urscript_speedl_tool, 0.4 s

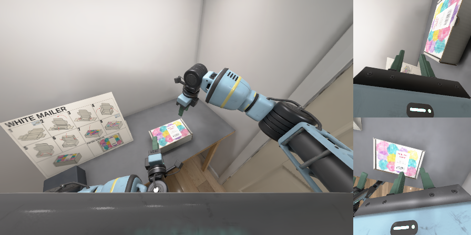R 35 417 434, -17 98 11, 59 1 81, 40. L -94 470 281, -18 10 98, 5 99 -9, 40. Base. Head 0 47. Camera 619, 0 73 68, 100 0 0

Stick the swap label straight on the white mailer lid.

speedl(in_tool([0.001, 0.003, -0.003, -0.01, 0.00, 0.00]), a=5) # right
rq_move(162) # right
speedl(in_tool([0.000, 0.000, 0.000, 0.00, 0.00, 0.00]), a=5) # left
rq_move(162) # left
set_base([0.000, 0.000, 0.000])
set_head([0.00, 0.00])
